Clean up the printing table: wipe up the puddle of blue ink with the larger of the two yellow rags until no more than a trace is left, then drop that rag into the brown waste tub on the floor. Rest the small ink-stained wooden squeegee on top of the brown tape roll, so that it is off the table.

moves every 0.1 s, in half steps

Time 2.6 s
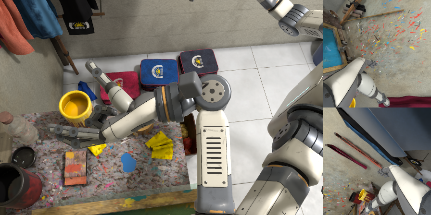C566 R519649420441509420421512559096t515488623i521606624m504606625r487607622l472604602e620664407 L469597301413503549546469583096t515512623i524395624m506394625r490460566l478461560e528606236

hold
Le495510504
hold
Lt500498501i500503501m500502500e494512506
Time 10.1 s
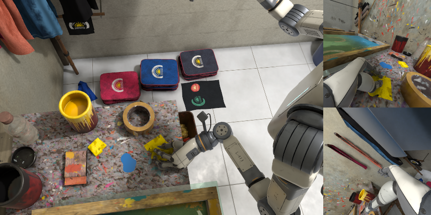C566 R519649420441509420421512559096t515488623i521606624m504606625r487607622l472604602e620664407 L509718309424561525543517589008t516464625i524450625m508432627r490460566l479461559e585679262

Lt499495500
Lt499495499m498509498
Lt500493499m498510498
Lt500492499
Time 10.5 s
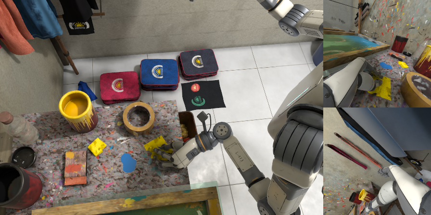C566 R519649420441509420421512559096t515488623i521606624m504606625r487607622l472604602e620664407 L509718309424560524542517589004t515461625i525450625m508434627r490460566l479461559e585679262

hold
Lt500493499m499510498
Lt501498499i499502499m499511498
Lt501499499
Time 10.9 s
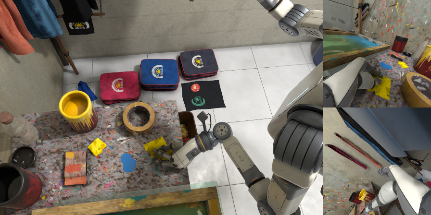C566 R519649420441509420421512559096t515488623i521606624m504606625r487607622l472604602e620664407 L509718309424560524542517589002t514459625i525449626m508436628r490460566l479461559e585679261

Lm498511497
Li499501499m498512497
Li499501500
hold
Li499501500m498512497
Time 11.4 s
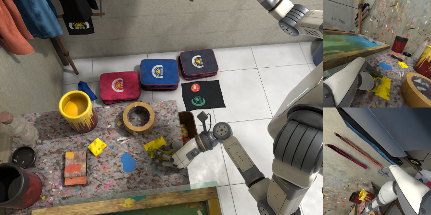C566 R519649420441509420421512559096t515488623i521606624m504606625r487607622l472604602e620664407 L509717309424560524542517589001t514460625i525449626m508438628r490460566l479461559e585679261

Lm498512497
Lm498513497
Lm498513497
Lm499514496
Lt502492497i499505498m498512494
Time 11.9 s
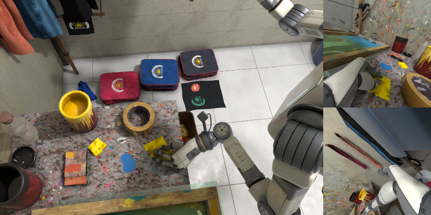C566 R519649420441509420421512559096t515488623i521606624m504606625r487607622l472604602e620664407 L509717309424560524542517589000t514460625i524450626m509442629r490460566l479461559e585679261

Lt503478491i497512495m497518490r500500497l500500498
Lt505465482i494518491m496523486
Lt507462480i493519491m497524486r500500497l501500497
Lr500500497
Lr500500497l501499498
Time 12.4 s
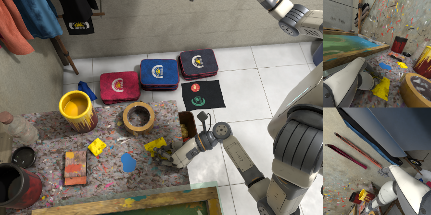C566 R519649420441509420421512559096t515488623i521606624m504606625r487607622l472604602e620664407 L508717309424560525542517589000t512456623i524452625m507444627r490460563l479461556e584679262

Lr500500497l500500498
Lr500500497l500500498
Ll500500498
Lr500499497l500499498
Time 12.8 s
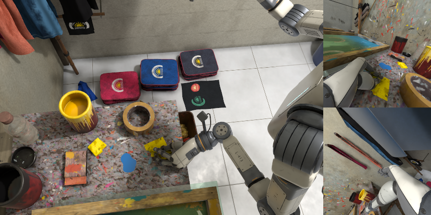C566 R519649420441509420421512559096t515488623i521606624m504606625r487607622l472604602e620664407 L508717309424560525542517589000t512456623i524452625m506444627r490460559l479460553e584679261

Ll500499498
Ll500499498
Lr500499499
L503504501l500499499
L500490500r499499499
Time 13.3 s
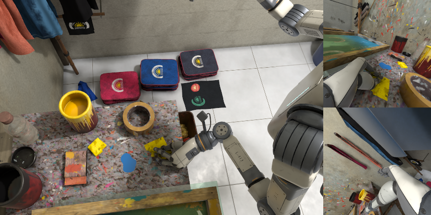C566 R519649420441509420421512559096t515488623i521606624m504606625r487607622l472604602e620664407 L509717309425561525543516589000t511456623i524452625m506444627r490459557l478459551e584679261

L495472498r499499499
L488454496t508467481i493517491e492496490
L478456493502494499500t507474487i495513494m499519490r500499499e486500496
L464464489504488499500t506481492i496509496m500515493l500499499
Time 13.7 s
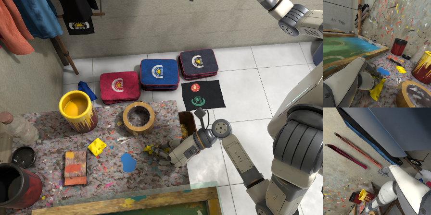C566 R519649420441509420421512559096t515488623i521606624m504606625r487607622l472604602e620664407 L505709308425561524541515590000t511456623i523452625m506444627r490458556l478458551e583679260

L453478487504482499500t506484494i497508497m499514494r500499499
L444486483504478499500
L441492482504478499500t506484494l500501500
L443494482504478501500e453512529
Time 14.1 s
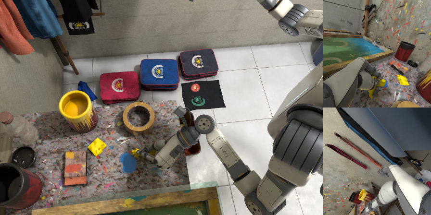C566 R519649420441509420421512559096t515488623i521606624m504606625r487607622l472604602e620664407 L493706303422562514527512596000t510457624i523453625m505445628r490457555l478458550e578682266

L452496485504480501500e455510524
L462496488502484499500
L479498494
L493498498500498500500
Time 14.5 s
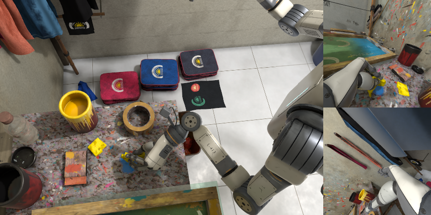C566 R519649420441509420421512559096t515488623i521606624m504606625r487607622l472604602e620664407 L486705301422562507518511598000t510457624i523453625m505445628r490457555l477458550e571683271

hold
hold
hold
hold
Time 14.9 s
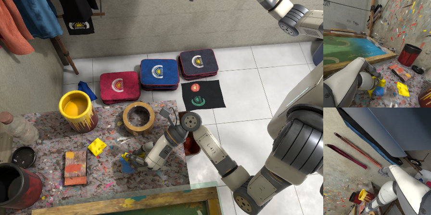C566 R519649420441509420421512559096t515488623i521606624m504606625r487607622l472604602e620664407 L486705301421561507518511598000t510457624i523453625m505445628r490457555l477458550e571683271

hold
hold
hold
hold
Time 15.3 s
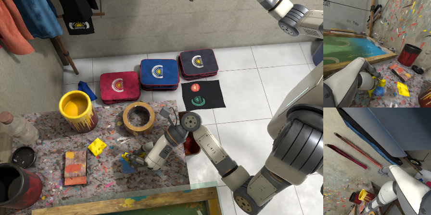C566 R519649420441509420421512559096t515488623i521606624m504606625r487607622l472604602e620664407 L486705301421561507518511598000t510457624i523453625m505445628r490457555l477458550e571683271

hold
hold
hold
hold
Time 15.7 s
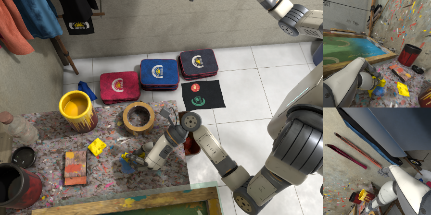C566 R519649420441509420421512559096t515488623i521606624m504606625r487607622l472604602e620664407 L486705301421561507518511598000t510457624i523453625m505445628r490457555l477458550e571683271

hold
hold
hold
hold
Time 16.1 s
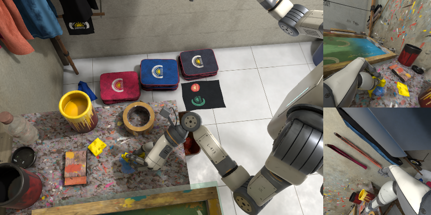C566 R519649420441509420421512559096t515488623i521606624m504606625r487607622l472604602e620664407 L486705301421561507518511598000t510457624i523453625m505445628r490457555l477458550e571683271

hold
hold
hold
hold
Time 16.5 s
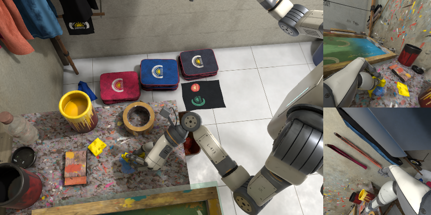C566 R519649420441509420421512559096t515488623i521606624m504606625r487607622l472604602e620664407 L486705301421561507518511598000t510457624i523453625m505445628r490457555l477458550e571683271

L499500503
L498494513499496498500
L496492525497494497500
L493506522
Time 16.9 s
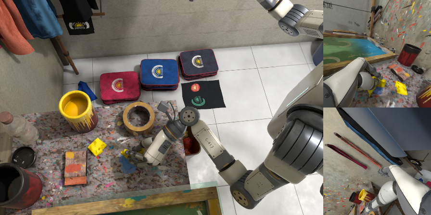C566 R519649420441509420421512559096t515488623i521606624m504606625r487607622l472604602e620664407 L486704304422562505515512598000t510457624i523453625m505445628r490457555l477458550e569684275

L491522510497496499500
L492528494
L492526482
L492522475
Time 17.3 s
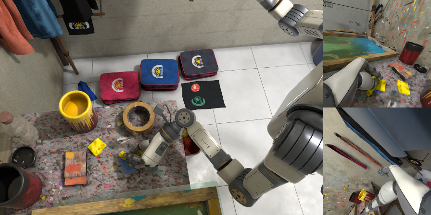C566 R519649420441509420421512559096t515488623i521606624m504606625r487607622l472604602e620664407 L484710302422563503514512598000t510457624i523453625m505445628r490457555l477458550e568684276

L493518475
L493516475
L494518477
L495518480
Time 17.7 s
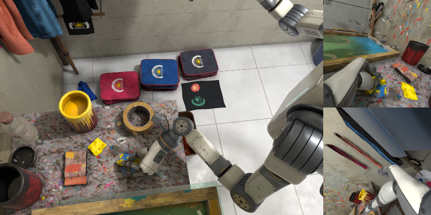C566 R519649420441509420421512559096t515488623i521606624m504606625r487607622l472604602e620664407 L483714297422563503514512598000t510457624i523453625m505445628r490457555l477458550e569684272

L497518484
L498516488
L499514490
L497508492
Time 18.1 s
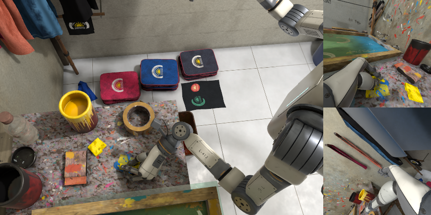C566 R519649420441509420421512559096t515488623i521606624m504606625r487607622l472604602e620664407 L482716295422563503514512598000t510457624i523453625m505445628r490457555l477458550e569683271

L498504494t507481492i497508496m501514492e493496492
L502504495t508478490i496510495m500516491
L505504496t508474488i496512494m499518490
L509504501t507482493i498509496m500515492
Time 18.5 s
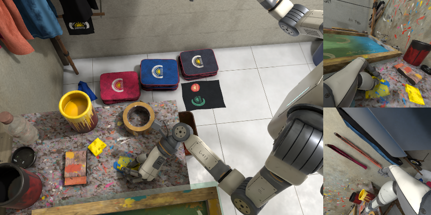C566 R519649420441509420421512559096t515488623i521606624m504606625r487607622l472604602e620664407 L483717294422562503514512598000t508456623i521452625m505444628r490457555l477458550e569683269

L509506508t509480492i499511495m502515492
L499502511t508482493i499510496
L496500512t507484494i498508497m498514493
L492504509t508480492i498511495m501516491
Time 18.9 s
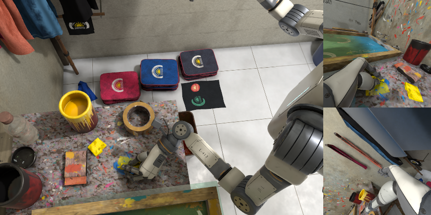C566 R519649420441509420421512559096t515488623i521606624m504606625r487607622l472604602e620664407 L483716295422562503513513598000t509456623i523453625m504444628r490457555l477458550e569683271

L490506501t509477490i497511495m501518491
L491502492t508475488i496512494m498519489
L496500489t506482493i496508497m497516492
L504506488t508481492
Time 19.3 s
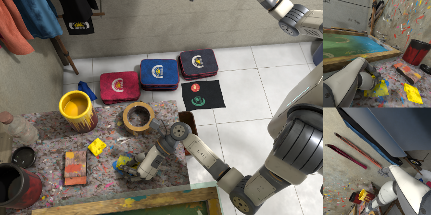C566 R519649420441509420421512559096t515488623i521606624m504606625r487607622l472604602e620664407 L481716294422562503514512598000t509455623i523455624m504444628r490457555l477458550e568683271

L509504490t508477490i497510496m501518491
L513506495t509474487i496511494m501519489
L513508502t510471485i495513493m502521488
L509508508t511467483i495512494m502522487
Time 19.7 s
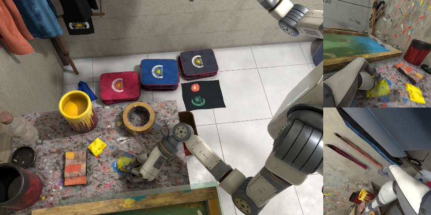C566 R519649420441509420421512559096t515488623i521606624m504606625r487607622l472604602e620664407 L483717294422563503514513598000t509455623i523457623m506444628r490457555l477458550e569683270

L502502512t510466481i495513493m498524486
L496502512
L489502506
L489502498i495514492m497525485
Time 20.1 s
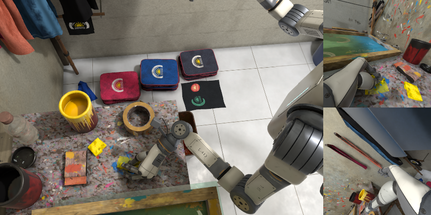C566 R519649420441509420421512559096t515488623i521606624m504606625r487607622l472604602e620664407 L482717296422563503514512598000t509454623i522456624m507443628r490457555l477458550e569683271

L491500492t510472485i496512494m497523487
L499500490t509477489i497509495m498520489
L502502489t510473487i496511495m497522488
L508502493t509476489i497509495m498520489
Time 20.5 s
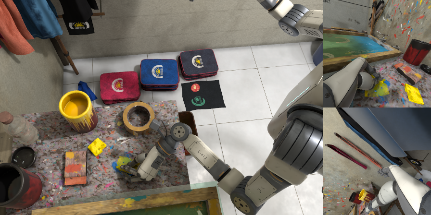C566 R519649420441509420421512559096t515488623i521606624m504606625r487607622l472604602e620664407 L481717294422563503514512598000t508454623i522456623m507443629r490457555l477458550e568683270

L511504496t511473487i496511495m499522488
L510502505t509474487i496510495m497521488
L507498508t508481493i498506497m496518491l501499500
L503488508t508485495i498503499m497517492
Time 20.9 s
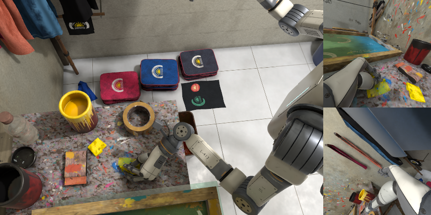C566 R519649420441509420421512559096t515488623i521606624m504606625r487607622l472604602e620664407 L483717295422563503514512598000t509454623i522459622m509442629r490457555l478458550e570683270

L499476503l501500500
L496460499
L495450498e490498489
L494446494
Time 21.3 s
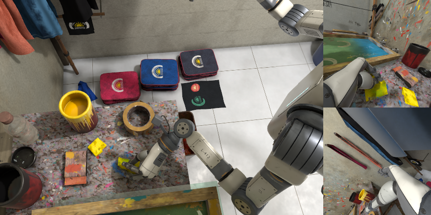C566 R519649420441509420421512559096t515488623i521606624m504606625r487607622l472604602e620664407 L483708295422563503514512598000t507453623i522458623m505442629r490457555l478458550e569683269

L494450489
L495460487
L495474487
L497486491
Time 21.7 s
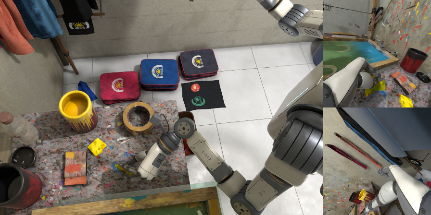C566 R519649420441509420421512559096t515488623i521606624m504606625r487607622l472604602e620664407 L482700292422563503514512598000t507453623i522458623m505442629r490457555l478458550e568682267

hold
hold
hold
hold
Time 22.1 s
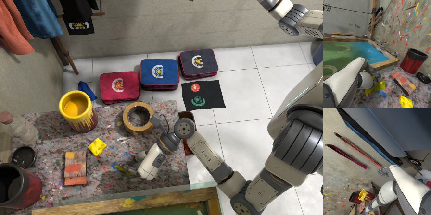C566 R519649420441509420421512559096t515488623i521606624m504606625r487607622l472604602e620664407 L482700292422563503514512598000t507453623i522458623m505442629r490457555l478458550e568682267

hold
hold
hold
hold
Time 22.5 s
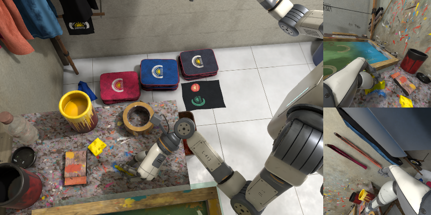C566 R519649420441509420421512559096t515488623i521606624m504606625r487607622l472604602e620664407 L482700292422563503514512598000t507453623i522458623m505442629r490457555l478458550e568682267

hold
hold
hold
hold
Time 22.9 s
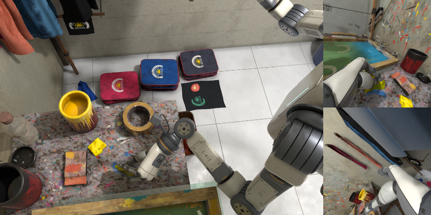C566 R519649420441509420421512559096t515488623i521606624m504606625r487607622l472604602e620664407 L482700292422563503514512598000t507453623i522458623m505442629r490457555l478458550e568682267

hold
hold
hold
hold
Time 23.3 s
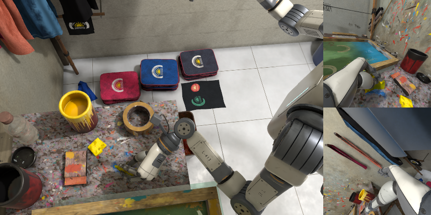C566 R519649420441509420421512559096t515488623i521606624m504606625r487607622l472604602e620664407 L482700292422563503514512598000t507453623i522458623m505442629r490457555l478458550e568682267

hold
hold
hold
hold
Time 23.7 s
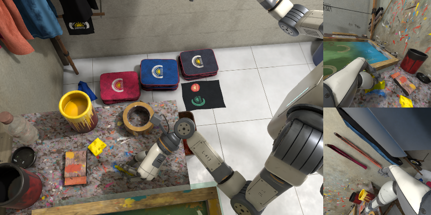C566 R519649420441509420421512559096t515488623i521606624m504606625r487607622l472604602e620664407 L482700292422563503514512598000t507453623i522458623m505442629r490457555l478458550e568682267

hold
hold
hold
hold
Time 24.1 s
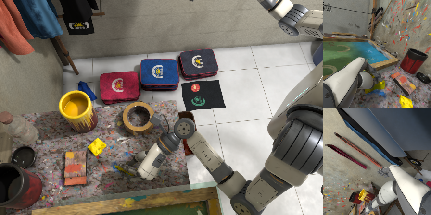C566 R519649420441509420421512559096t515488623i521606624m504606625r487607622l472604602e620664407 L482700292422563503514512598000t507453623i522458623m505442629r490457555l478458550e568682267

hold
hold
hold
hold
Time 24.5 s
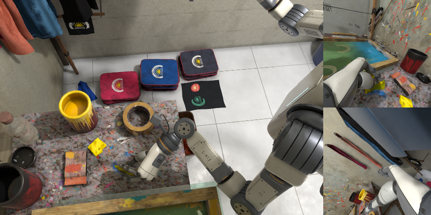C566 R519649420441509420421512559096t515488623i521606624m504606625r487607622l472604602e620664407 L482700292422563503514512598000t507453623i522458623m505442629r490457555l478458550e568682267

hold
hold
hold
hold
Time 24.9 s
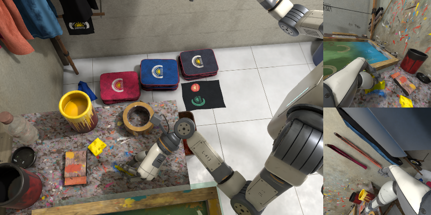C566 R519649420441509420421512559096t515488623i521606624m504606625r487607622l472604602e620664407 L482700292422563503514512598000t507453623i522458623m505442629r490457555l478458550e568682267

hold
hold
hold
hold
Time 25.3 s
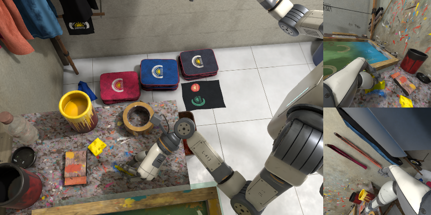C566 R519649420441509420421512559096t515488623i521606624m504606625r487607622l472604602e620664407 L482700292422563503514512598000t507453623i522458623m505442629r490457555l478458550e568682267

hold
hold
hold
hold
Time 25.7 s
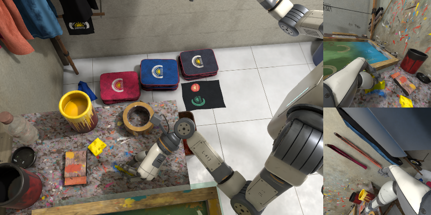C566 R519649420441509420421512559096t515488623i521606624m504606625r487607622l472604602e620664407 L482700292422563503514512598000t507453623i522458623m505442629r490457555l478458550e568682267

hold
hold
hold
hold
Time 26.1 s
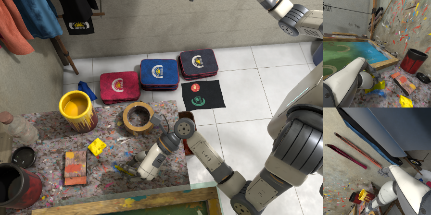C566 R519649420441509420421512559096t515488623i521606624m504606625r487607622l472604602e620664407 L482700292422563503514512598000t507453623i522458623m505442629r490457555l478458550e568682267

hold
hold
hold
L503504516
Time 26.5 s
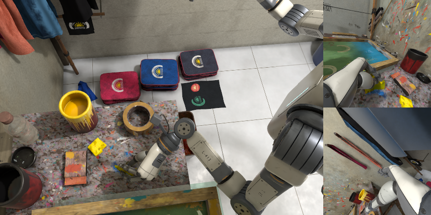C566 R519649420441509420421512559096t515488623i521606624m504606625r487607622l472604602e620664407 L482700292422563503514512598000t507453623i522458623m505442629r490457555l478458550e568682267

L505506534
L508510554
L511514568
L512520566e491506548
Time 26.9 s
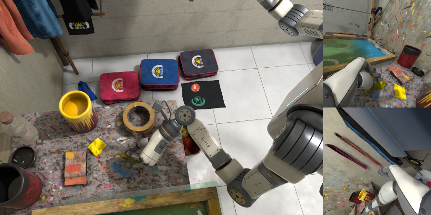C566 R519649420441509420421512559096t515488623i521606624m504606625r487607622l472604602e620664407 L483703304422563503514512598000t507453623i522458623m505442629r490457555l478458550e567684276

L509524550
L502526518
L498526488
L495526474
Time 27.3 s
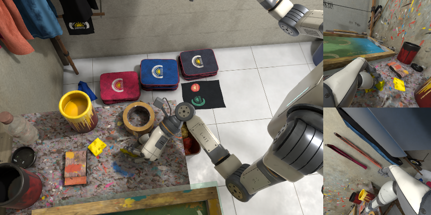C566 R519649420441509420421512559096t515488623i521606624m504606625r487607622l472604602e620664407 L484708306422563503514512598000t507453623i522458623m505442629r490457555l478458550e567684279

L496524476
L497524480
L499522485
L498520488
